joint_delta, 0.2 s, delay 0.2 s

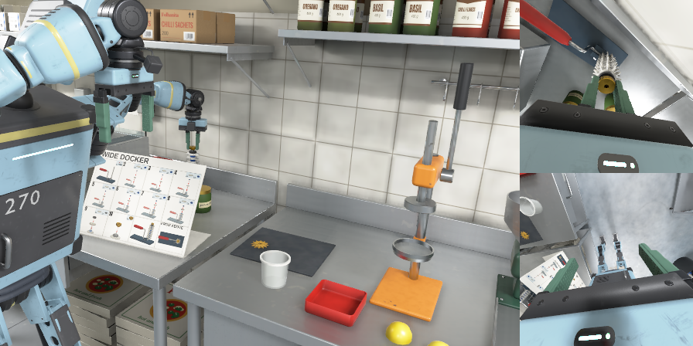R joints 136 13 -79 72 -63 115 -112, 428 -52 491, 0 0 -100, 0 -100 0, 110. L joints 73 121 -86 54 -64 81 -138, -18 848 210, -1 1 -100, 93 36 -1, 27. Torso joints 491. Base. Camera 1030 -730 684, -40 87 -29, 90 43 5

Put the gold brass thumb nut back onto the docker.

R500500500499500500500500 L500499499501501498500511
